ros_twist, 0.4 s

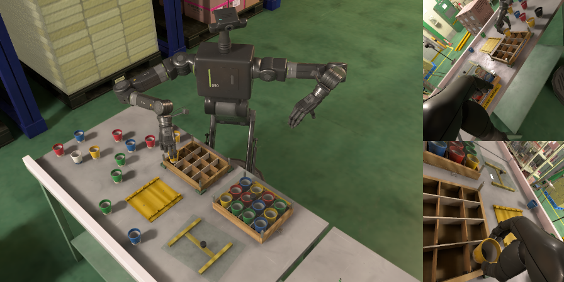R 453 -185 936, 0 1 -100, 95 31 0, 40, tips 15 19 124, 23 74 125, 6 74 125, -10 41 60, -21 41 54. L 352 399 1118, 0 0 -100, -50 87 0, 96, tips 15 12 123, 21 -106 124, 4 -106 125, -13 -107 122, -28 -104 102. Base. Camera 1808 300 2265, -73 -16 -66, -18 98 -4

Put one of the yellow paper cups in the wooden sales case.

right_twist: {linear: {x: 0.002, y: 0.002, z: -0.039}, angular: {x: 0.00, y: 0.00, z: 0.00}}
right_gripper: {position: 0.041}
right_thumb: {thumb_x: 0.001, thumb_y: -0.013, thumb_z: 0.002}
right_index: {index_x: -0.001, index_y: 0.007, index_z: -0.001}
right_middle: {middle_x: 0.000, middle_y: 0.006, middle_z: 0.001}
right_ring: {ring_x: 0.000, ring_y: 0.000, ring_z: 0.000}
right_little: {little_x: 0.000, little_y: 0.000, little_z: 0.000}
left_twist: {linear: {x: 0.000, y: -0.001, z: 0.000}, angular: {x: 0.00, y: 0.00, z: 0.00}}
left_gripper: {position: 0.096}
left_thumb: {thumb_x: 0.000, thumb_y: 0.000, thumb_z: 0.000}
left_index: {index_x: 0.000, index_y: 0.000, index_z: 0.000}
left_middle: {middle_x: 0.000, middle_y: 0.000, middle_z: 0.000}
left_ring: {ring_x: 0.000, ring_y: 0.000, ring_z: 0.000}
left_little: {little_x: 0.000, little_y: 0.000, little_z: 0.000}
cmd_vel: {linear: {x: 0.000, y: 0.000}, angular: {z: 0.000}}
